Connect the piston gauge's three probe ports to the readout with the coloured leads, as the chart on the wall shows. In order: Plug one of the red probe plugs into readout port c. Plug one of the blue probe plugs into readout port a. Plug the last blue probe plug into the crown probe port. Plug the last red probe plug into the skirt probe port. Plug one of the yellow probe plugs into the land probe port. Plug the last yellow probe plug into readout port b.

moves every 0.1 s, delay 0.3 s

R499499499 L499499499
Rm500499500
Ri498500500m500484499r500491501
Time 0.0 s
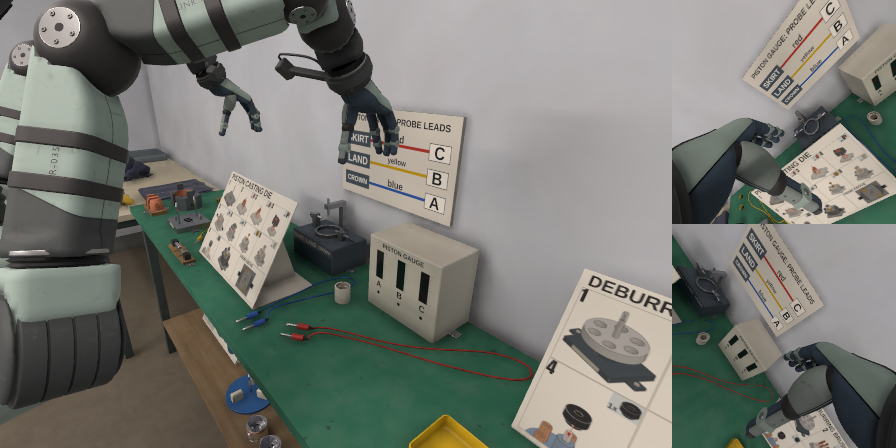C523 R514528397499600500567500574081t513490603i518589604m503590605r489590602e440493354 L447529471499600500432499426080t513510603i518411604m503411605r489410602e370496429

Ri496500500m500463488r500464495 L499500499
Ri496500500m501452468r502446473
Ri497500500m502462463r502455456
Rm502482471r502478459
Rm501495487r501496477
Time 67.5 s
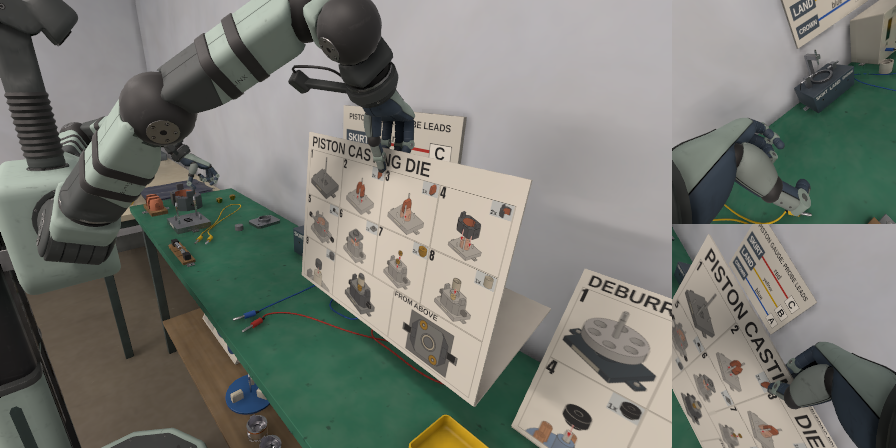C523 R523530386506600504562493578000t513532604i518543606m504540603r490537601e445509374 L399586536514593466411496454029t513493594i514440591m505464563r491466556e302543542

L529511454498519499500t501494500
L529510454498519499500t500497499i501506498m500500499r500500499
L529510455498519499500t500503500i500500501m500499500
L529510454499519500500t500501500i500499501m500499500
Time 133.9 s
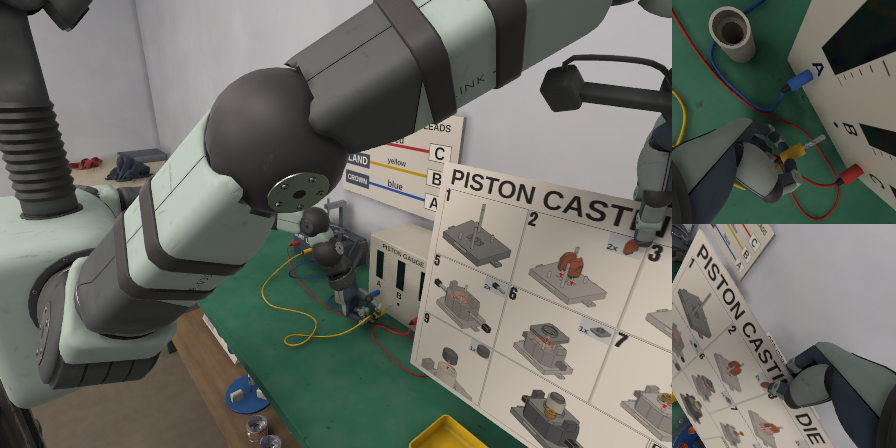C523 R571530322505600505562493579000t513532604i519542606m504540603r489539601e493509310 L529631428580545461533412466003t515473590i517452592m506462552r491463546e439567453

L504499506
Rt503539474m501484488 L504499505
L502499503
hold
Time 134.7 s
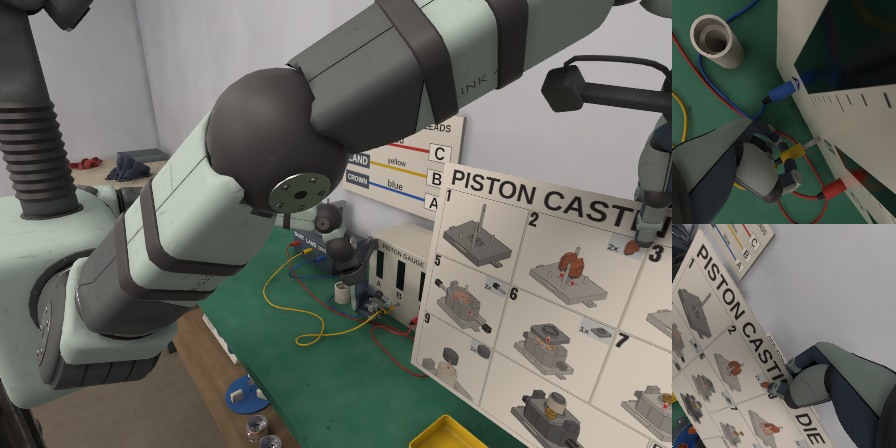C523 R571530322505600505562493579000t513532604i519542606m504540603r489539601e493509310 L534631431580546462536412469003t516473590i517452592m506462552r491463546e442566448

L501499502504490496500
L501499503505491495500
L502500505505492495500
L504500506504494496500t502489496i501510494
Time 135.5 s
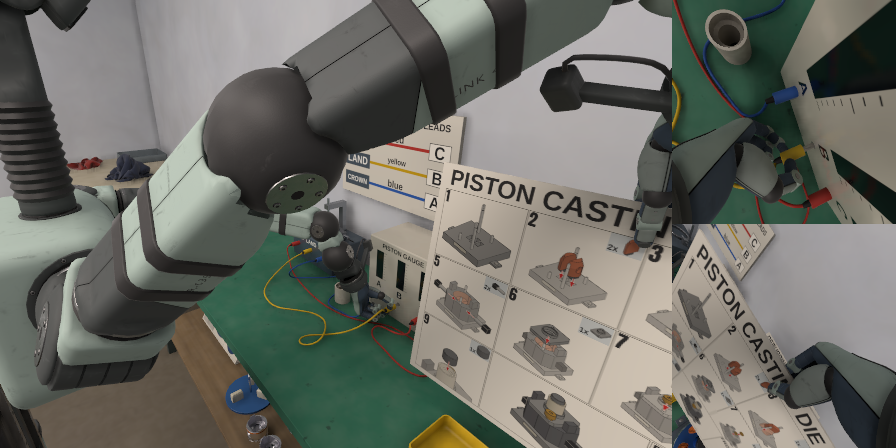C523 R570530322505600505562493578000t513532604i519542606m504540603r489539601e493509310 L536631434589542481534412467003t516473590i516452591m506462553r491463547e442568448

L510499513t505481490i504517488
L510499512t505482490
L506499510
Lt503482490
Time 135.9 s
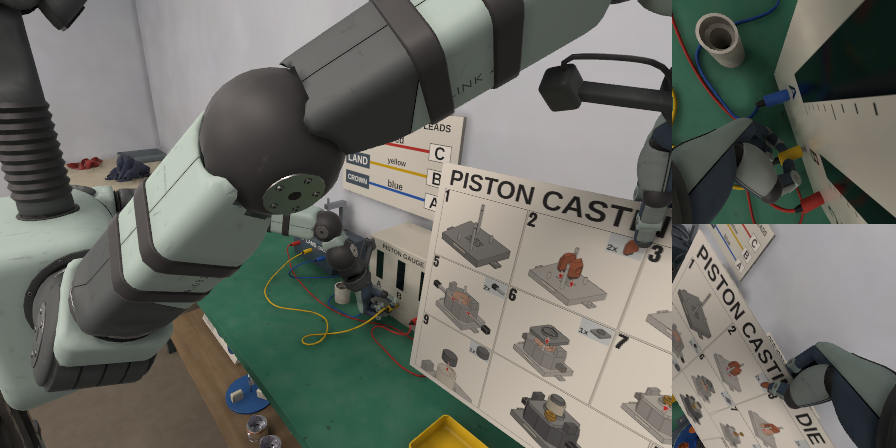C523 R570530322506600505562493578000t513532604i519542606m504540603r489539601e493509311 L539631435589542481534412467002t514472589i515452591m506462553r491463547e444568445

L502499506
L499499502
L496499499
L494499497
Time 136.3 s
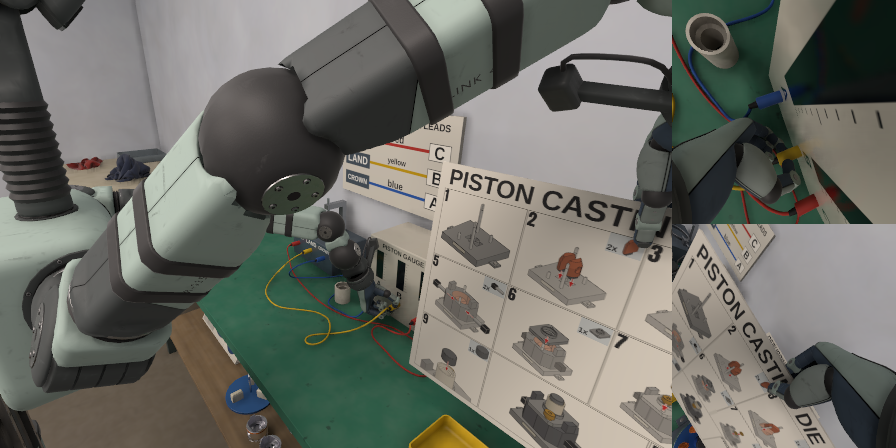C523 R570530322506600505562493578000t513532604i519542606m504540603r489539601e493509311 L540631436589542481534412467002t513472589i515452591m506462553r491463547e445568443

L494499497
Lt503484491i503516490
Lt503483490i504517489
Lt503482489i504517488
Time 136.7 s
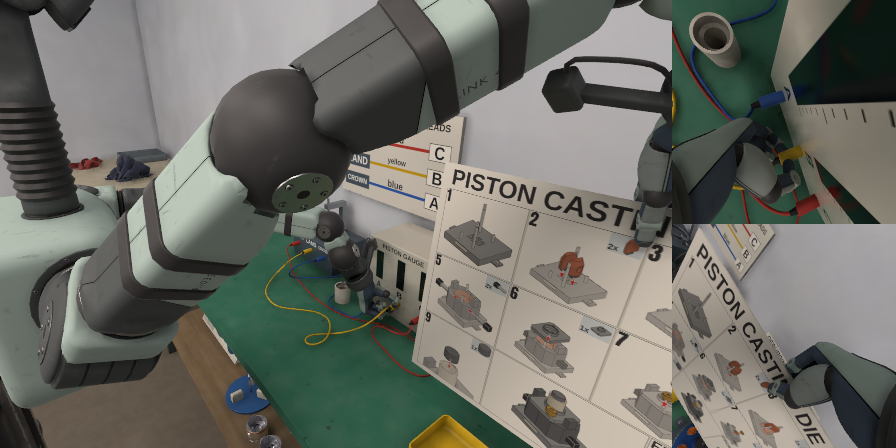C523 R571530323505600505562493579000t513532604i519542606m504540603r489539601e493509311 L539631436589542482534412467002t514472590i515452591m506462553r491463547e444567445

hold
hold
Le503491496
L496498497e505483494
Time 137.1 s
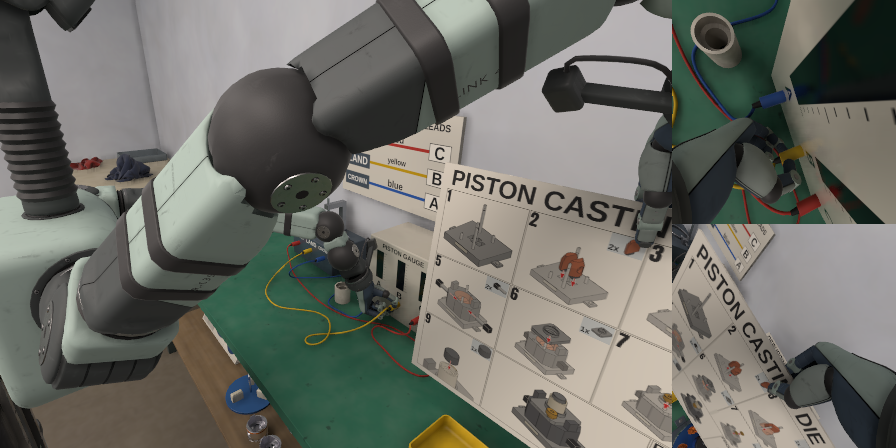C523 R571530323505600505562493578000t513532604i519542606m504540603r489539601e493509310 L539631436589542482534412467002t514472590i515452591m506462553r491463547e444567445

Le503481493
Le504484493
Le503484492
Le504485490
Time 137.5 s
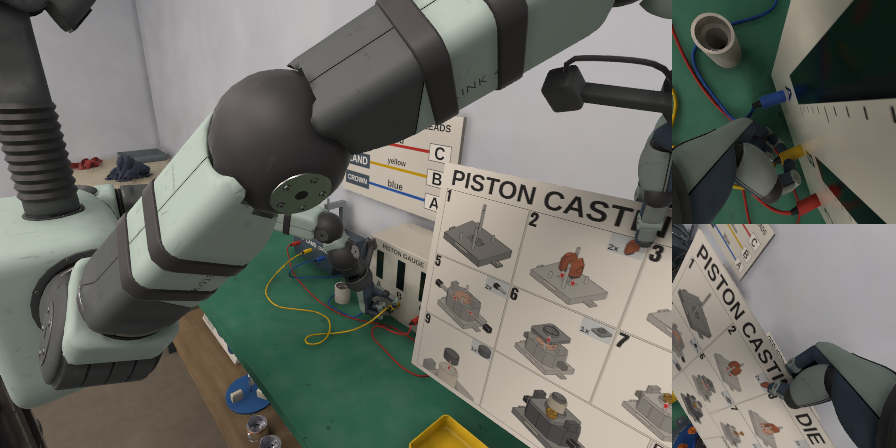C523 R571530323505600505562493579000t513532604i519542606m504540603r489539601e493509310 L539631436589542482534412466002t514472590i515452591m506462553r491463547e444562444

Le503486490
Le504485487
Le504487486
Le504488485
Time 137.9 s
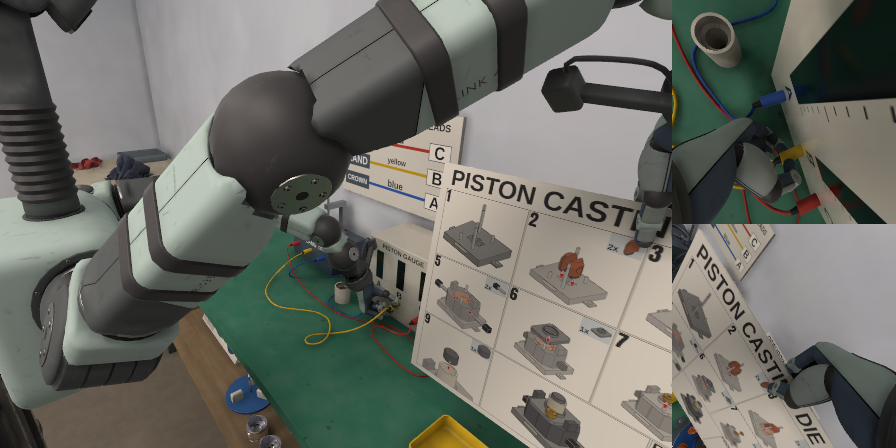C523 R571530323505600505562493579000t513532604i519542606m504540603r489539601e493509311 L539631436589542482534412467002t514472590i515452591m506462553r491463547e445557442

Lt501487493i503513492e503490486
L496499498t500496498i501504498
L497499498t500501500i500500501
L498499499i500499500
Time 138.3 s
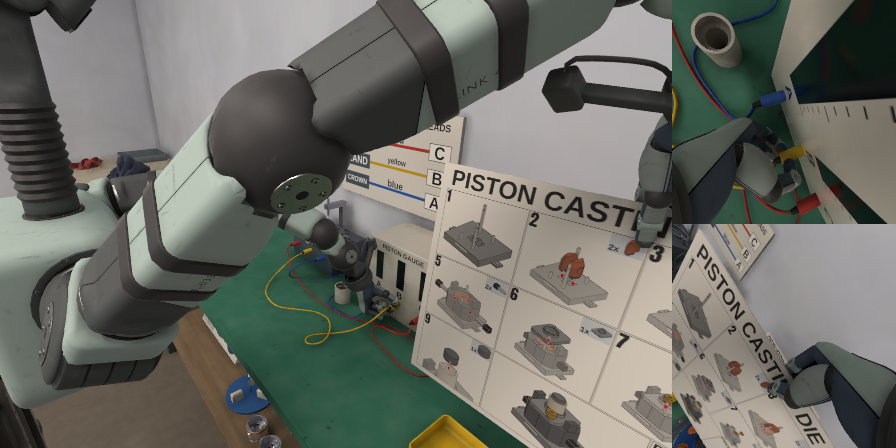C523 R571530323505600505562493578000t513532604i519542606m504540603r489539601e493509310 L539631436589542482534412467002t514472590i515452591m506462553r491463547e447549436

L497498500t500501500
L493495503i500500499
L488491504501501500500t500503500i500498499
L481482502504504501500t500506500i499493499m500501503r500501503
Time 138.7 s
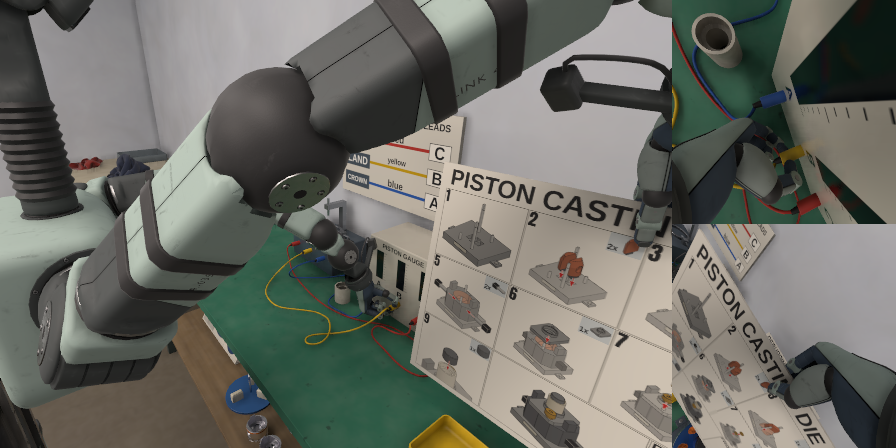C523 R570530322505600505562493579000t513532604i519542606m504540603r489539601e493509310 L539631436589542482534412467005t514474590i515450592m506462553r491463547e447549436

L474475499507508502500t500504500i499492499m500501506r501502505
L466469503509511503500i499495500m500502506r501502505
L460468509510512503500m500500506r500502505e478455505
L457469517510511503500m500500504r500501504
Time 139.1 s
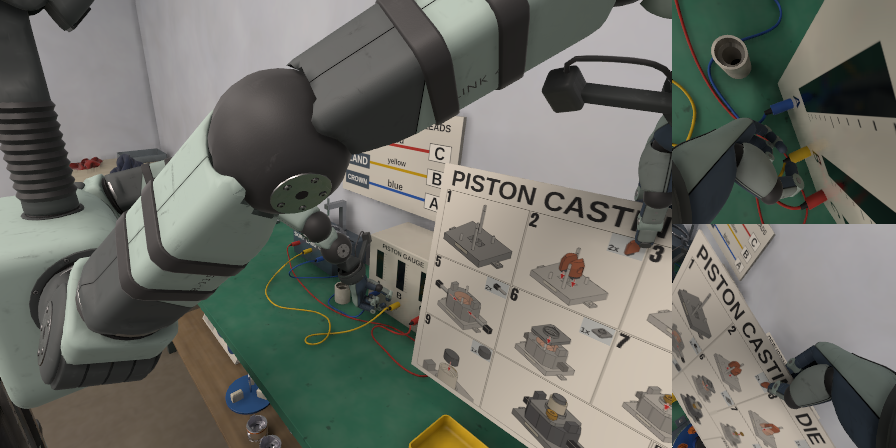C523 R571530322505600505562493578000t513532604i519542606m504540603r489539601e493509310 L534626436588543480534414462010t514478590i515446591m506463554r491464548e445543438

L456472522510511503500i500501500
L455473525510511503500m500500502
L455474526510511503500r500500501
L456474526510511503500
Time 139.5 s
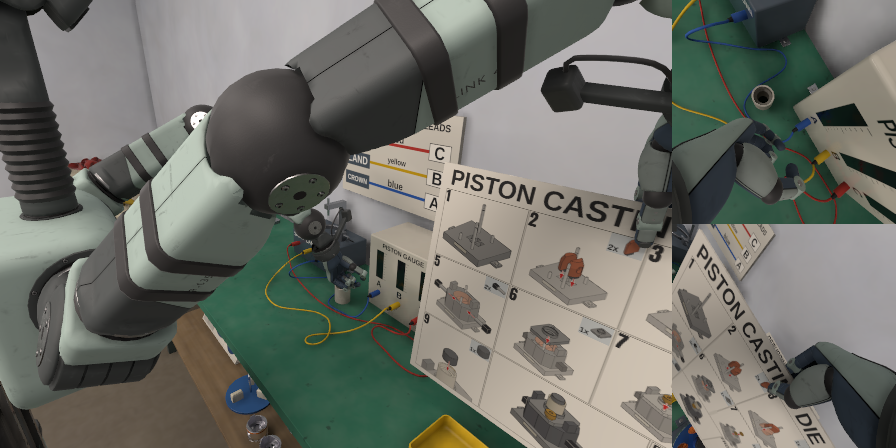C523 R571530322505600505562493579000t513532604i519542606m504540603r489539601e493509311 L515612442581551472529423443012t514478590i514443591m506464561r492466555e432520442

L456474526510511503500
L456476525510511504500
L454478526511512504500
L454481527512513504500
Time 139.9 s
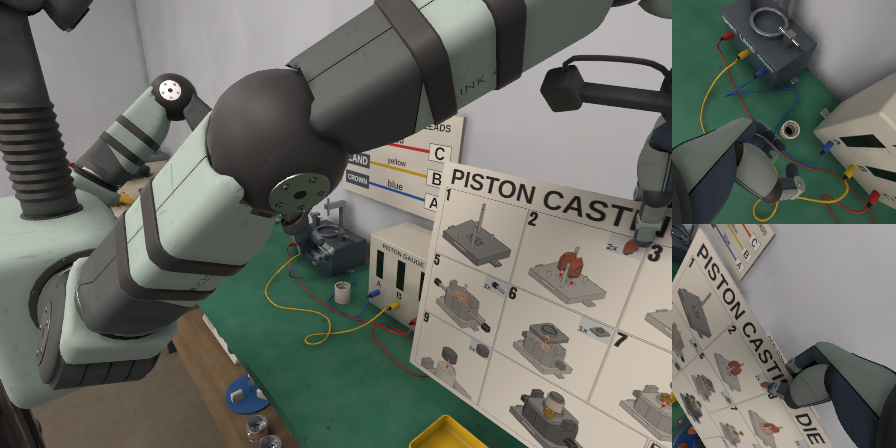C523 R571530323505600505562493579000t513532604i519542606m504540603r489539601e493509311 L499603451575558468522432430012t514478590i514443591m506464562r492466555e420510445

L453482527512513503500
L453484527512514503500
L452485527513514504500
L453486527513514505500
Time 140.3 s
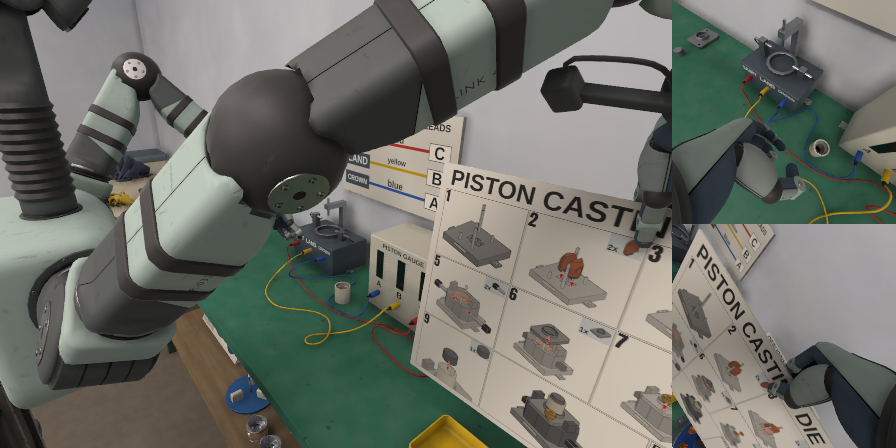C523 R571530322505600505562493579000t513532604i519542606m504540603r489539601e493509311 L477593464564568466510448415012t514478590i514443591m506464562r492466555e399499447

L456487526512514504500
L465491520509511503500e476494491
L474495514507508502500e512485466
L479494511506506502500e530483457
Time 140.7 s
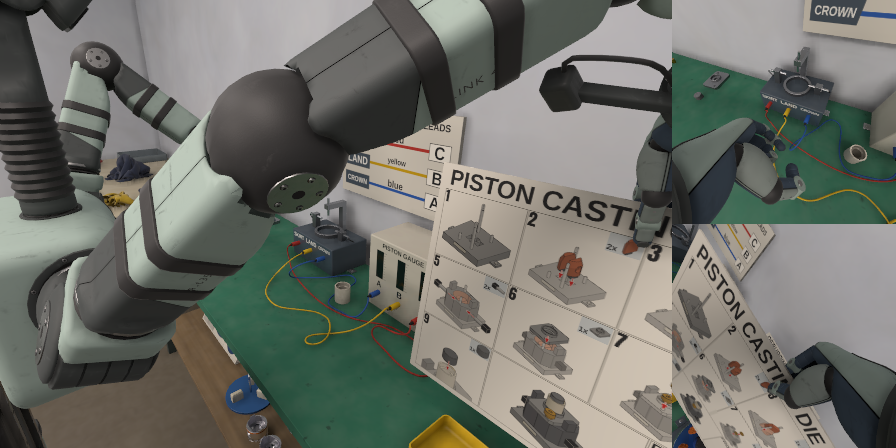C523 R570530322505600505562493579000t513532604i519542606m504540603r489539601e493509311 L458588475553578467494464407012t514478590i514443591m506464562r492466555e380495448

L481492510506506502500e523490468
L476491513507507502500e515495479
L464490520509510502500e510497485
L454487526511513503500e504498492
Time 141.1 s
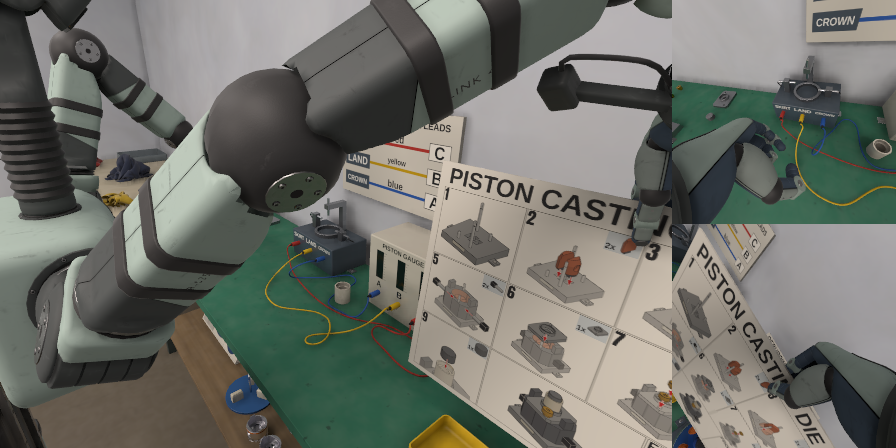C523 R571531322505600505562493578000t513532604i519542606m504540603r489539601e494509311 L448585480547582469485473405012t514478590i514443591m506464562r492466555e386490434

L451487527512514504500e498500499
L453487527513514504500e496501505
L458489524512513503500e501503509
L463490520510511503500e506504511
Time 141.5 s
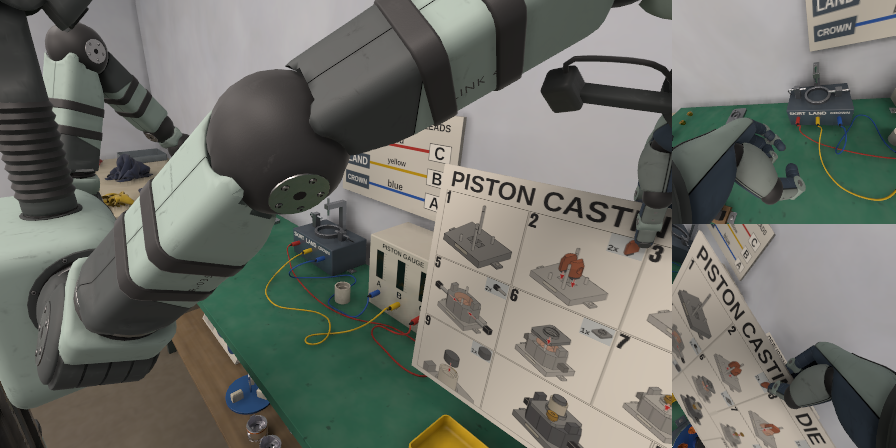C523 R570530322505600505562493579000t513532604i519542606m504540603r489539601e493509311 L434581489540588474472485405012t514478590i514443591m506464562r492466555e388489430

L471492515508508502500e506504511
L480495510505506502500e504503509
Le503502505
hold
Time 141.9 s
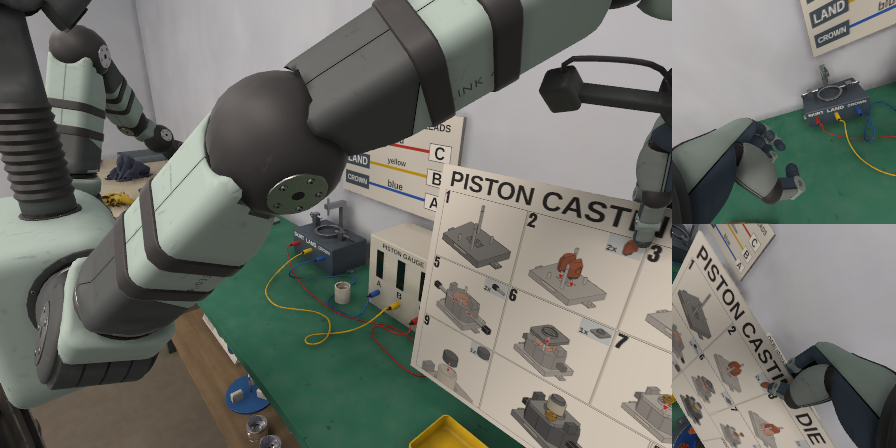C523 R571530323505600505562493578000t513532604i519542606m504540603r489539601e494510311 L416577499531593483455499411012t514478590i514443591m506464562r492466555e388490433

L498500500
hold
B500502500
B500508500
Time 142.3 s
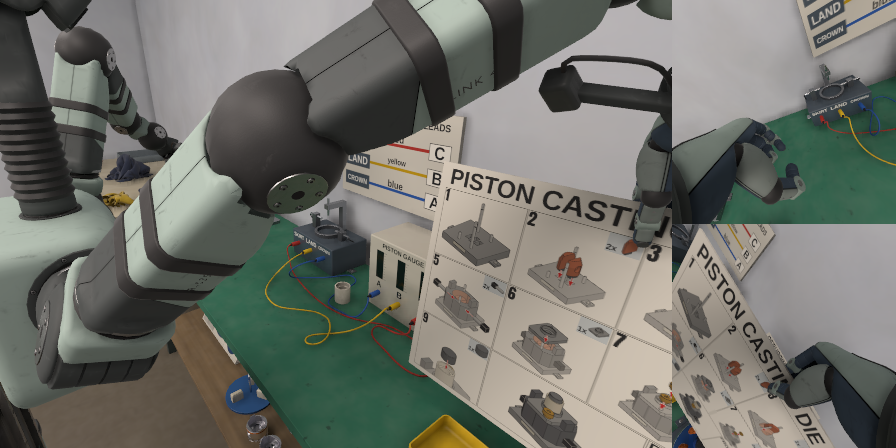C523 R570530322505600505562493578000t513532604i519542606m504540603r489539601e494510311 L414576500530594484452500412012t514478590i514443591m506464562r492466555e388491434

B500518500
B500529500
B500539501
B500548501
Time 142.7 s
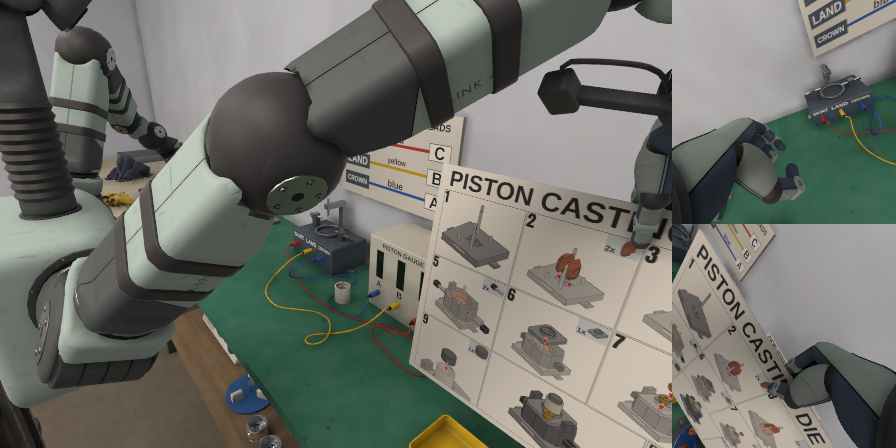C523 R570531323505600505562493578000t513532604i519542606m504540603r489539601e493510312 L413576501530594484453500412012t514478590i514443591m506464562r492466555e387491435

B500555501
B500560501
B499565502
B499566501
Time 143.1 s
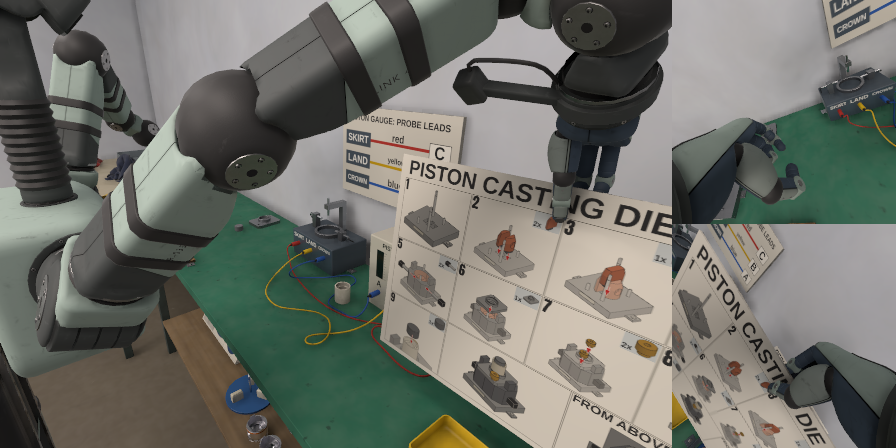C523 R556530341506600504561493579000t513532604i519542606m504540603r489539601e479509329 L399576519530594484453500412012t514478590i514443591m506464562r492466555e374491453

B500567501
B500565501
Rt502539474i496477488m501484487 B499561502
B499557501
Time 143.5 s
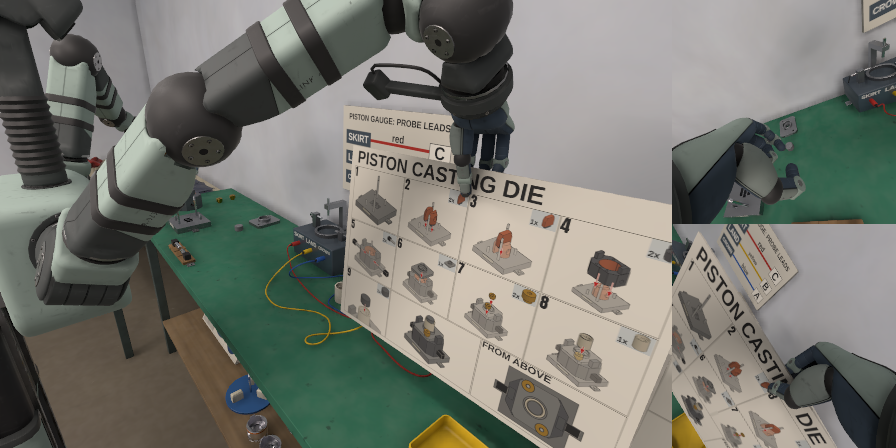C523 R540530363505600505561493579000t513532604i519542606m504540603r490539601e463509351 L382576540530594484453500412012t514478590i514443591m506464562r492466555e357491474

B500550501
B500540501
L501498497 B500531501
B500520500
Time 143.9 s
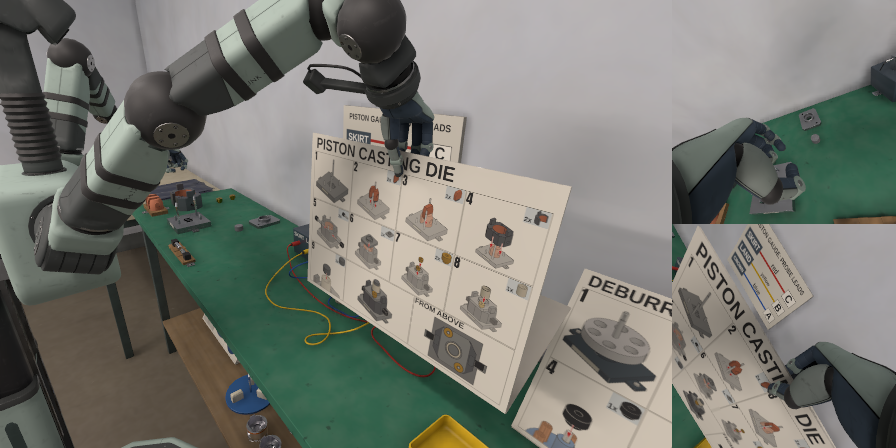C523 R524530384506600504561493579000t513532604i518542605m504540603r489539601e448510370 L366577560530594484453500412012t514478590i514443591m506464562r492466555e342491493

B500510500
hold
hold
hold
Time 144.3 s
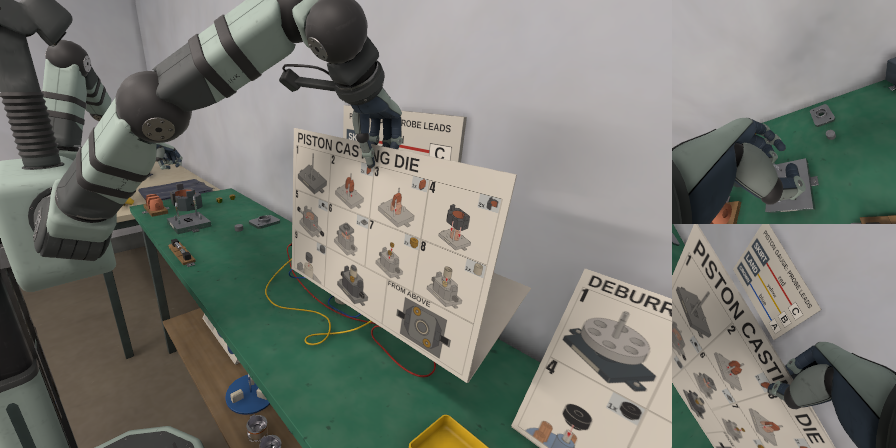C523 R518530392506600504561493579000t513532604i518542605m504540603r489539601e442510378 L360576567530594484454500411012t514478590i514443591m506464562r492466555e336491500

hold
hold
hold
hold
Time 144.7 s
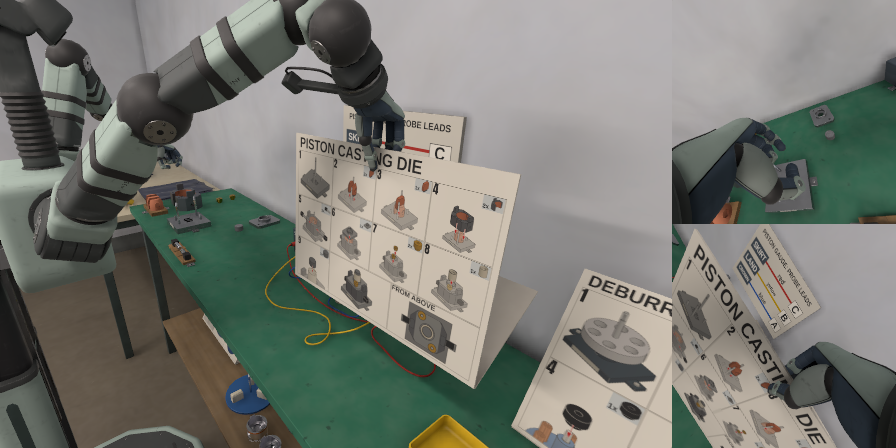C523 R519531390505600505561493579000t513532604i518542605m504540603r490539601e442510378 L361576566530594484454500411012t514478590i514443591m506464562r492466555e336491500

hold
R494499504
R490499509
R484499515
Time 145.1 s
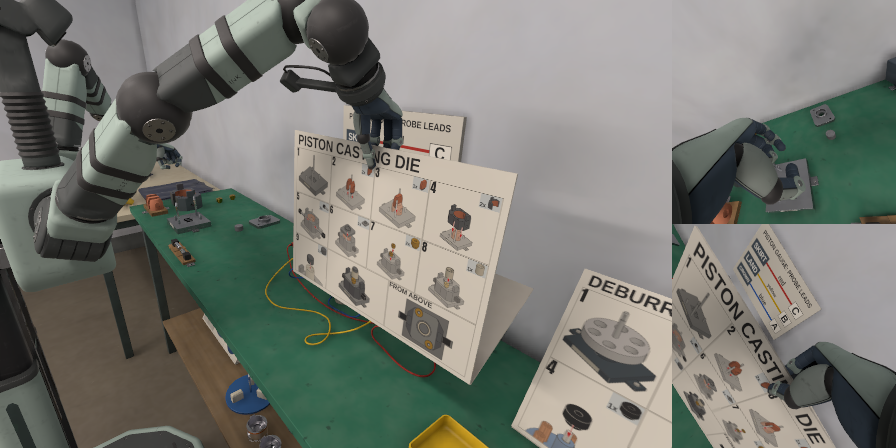C523 R519530391505600505561493579000t513532604i518542605m504540603r490539601e442509378 L360576567530594484454500411012t514478590i514443591m506464562r492466555e336491500

R480500519e488497477
R476500522e484500468
R473500526e486504468
R471501530e496510476
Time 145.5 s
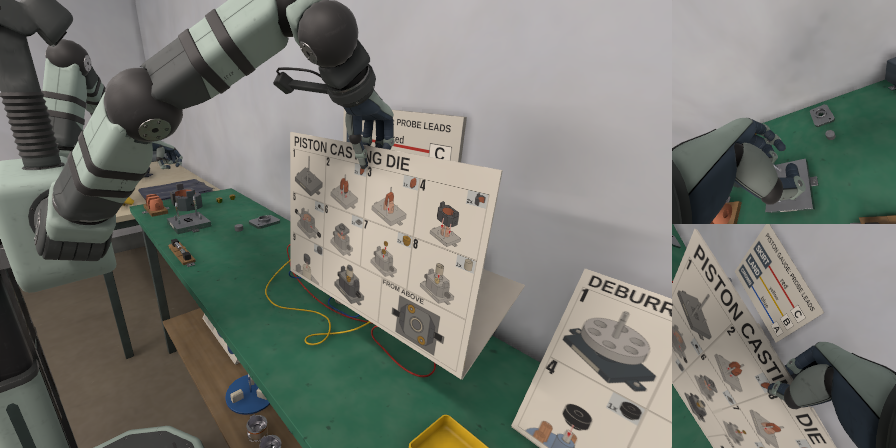C523 R514531396505600505561493579000t513532604i518542605m504540603r490538601e439508372 L361576567530594484454500411012t514478590i514443591m506464562r492466555e336490500

R469501533e503513481
R468501533500500500500e504512486
R467501534e502508491
R467501534e501505496
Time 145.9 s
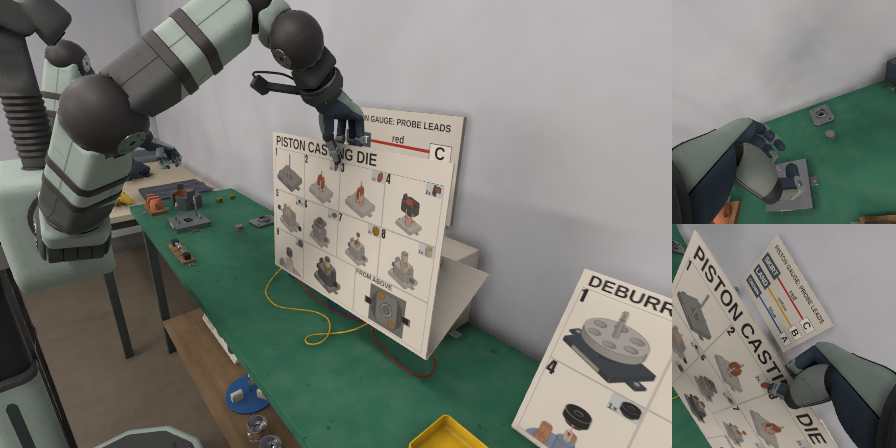C523 R503532408505600505561493579000t513532604i518542605m504540603r490538601e436512361 L360576566530594484454500411012t514478590i514443591m506464562r492466555e336491500

R466501533
R467501533500500500500
R468502533
R468502534
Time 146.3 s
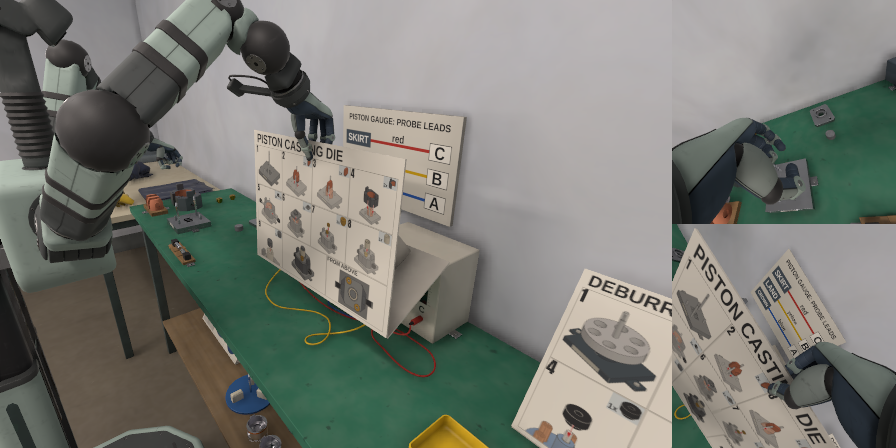C523 R490533423505600505561493579000t513532604i518542605m504540603r490538601e436514358 L361576567530594484454500411012t514478590i514443591m506464562r492466555e336491500

R468502534
R468501533
R468501533
R467502533
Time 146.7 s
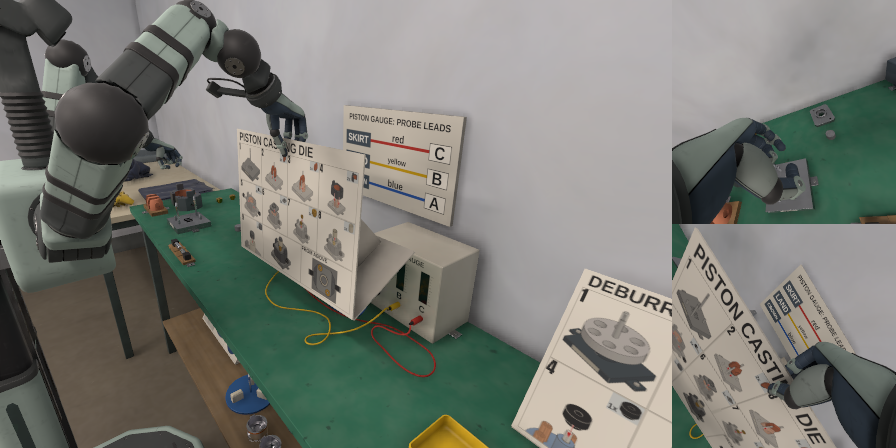C523 R477534437505600504561493579000t513532604i518542605m504540603r490538601e435511361 L361576567530594484454500411012t514478590i514443591m506464562r492466555e336491500

R468502533t503540473m501485488e499488521
R468501533500500499500e498487523
R468502533
R468502533
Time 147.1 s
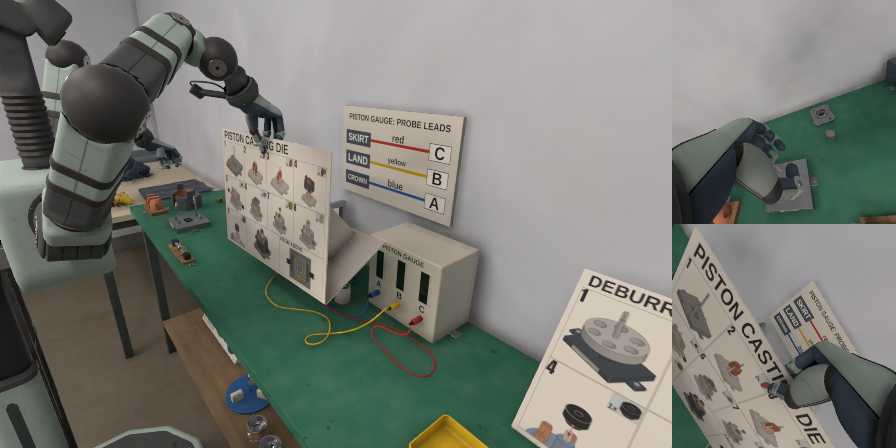C523 R463535452505600504561493579000t513532604i518542605m504540603r490538601e434506368 L360576567530594484454500411012t514478590i514443591m506464562r492466555e336491500

R468501532
R469501532
R469502532
R469502533e490490535
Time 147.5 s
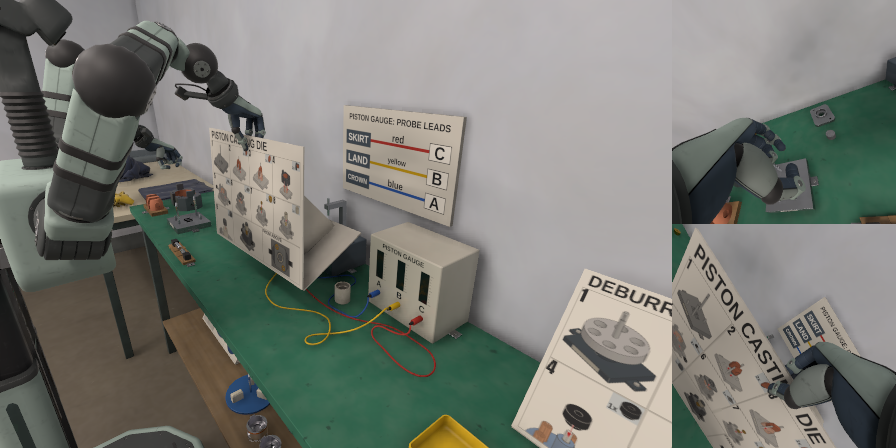C523 R450537466506600504561493579000t513532604i518542605m504540603r490539601e431500379 L360576567530594484454500411012t514478590i514443591m506464562r492466555e336491500

R469501532e491493537
R469502532e489493537
R469504531
R471510529
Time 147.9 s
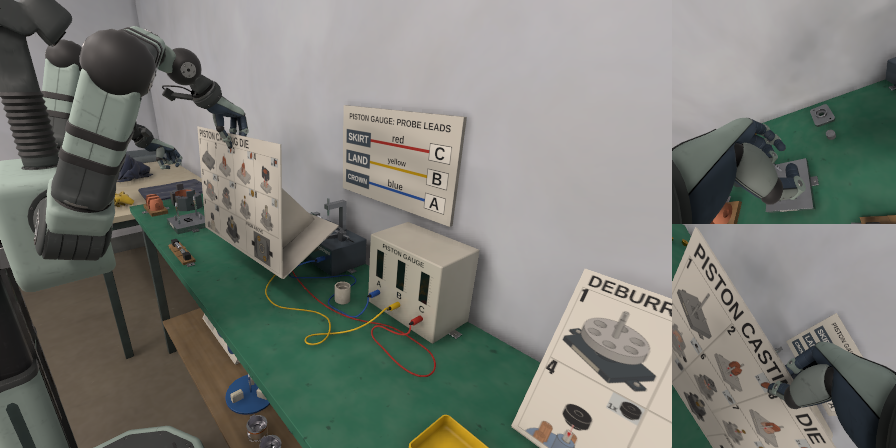C523 R439538479506600504561493579000t513532604i518542606m504540603r490539601e428496389 L360576567530594484454500411012t514478590i514443591m506464562r492466555e336491500

R475515525
R482521519
R488525512
R494525505
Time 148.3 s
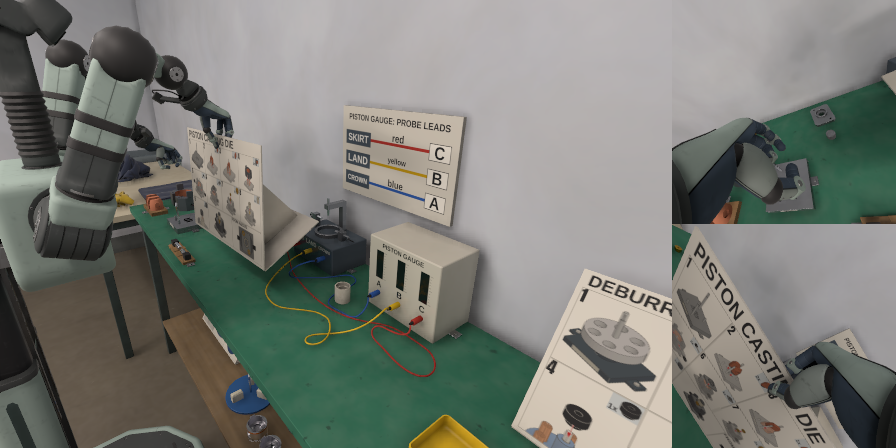C523 R425542494505600504561493579000t513532604i518542605m504540603r489539601e421494406 L360576567530594484454500411012t514478590i514443591m506464562r492466555e336490500

R497522501
R499516498
R499511497
R499505498
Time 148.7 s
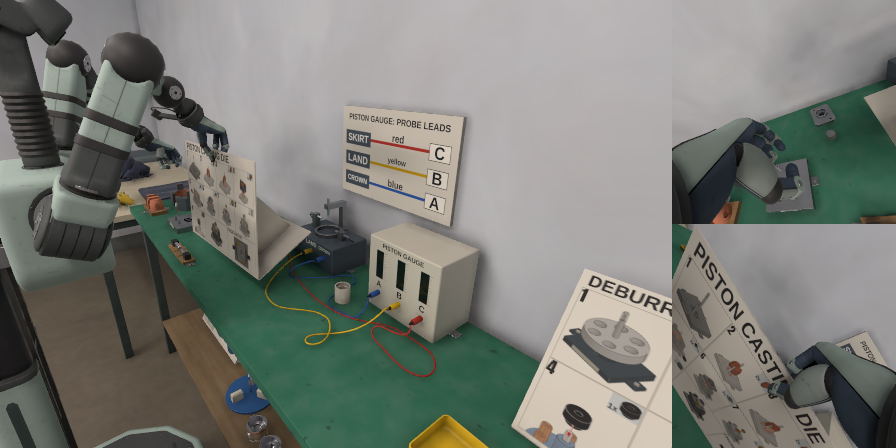C523 R421552498505600504561493579000t513532604i518542606m504540603r489539601e421495411 L360576567530594484454500411012t514478590i514443591m506464562r492466555e336490500

hold
hold
hold
hold
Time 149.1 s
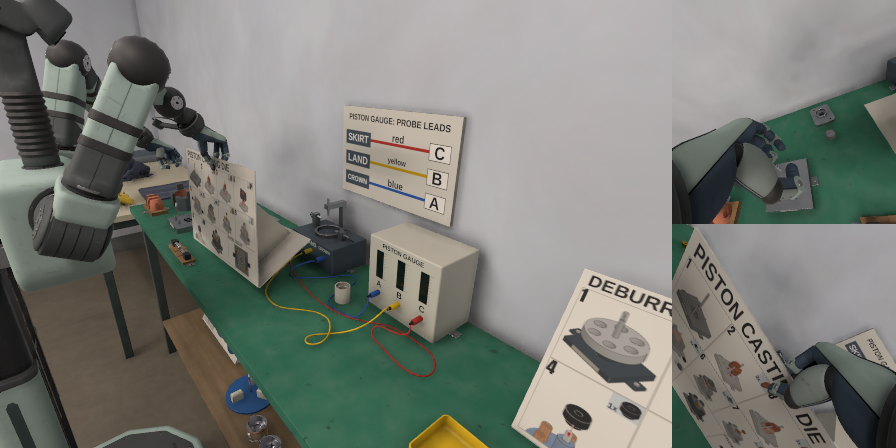C523 R421556498505600504561493579000t513532604i518542606m504540603r489539601e423496413 L360576567530594484454500411012t514478590i514443591m506464562r492466555e336490500

hold
hold
R499507498500503499500
R498515499500505499500
R497520499500505500500e502506514
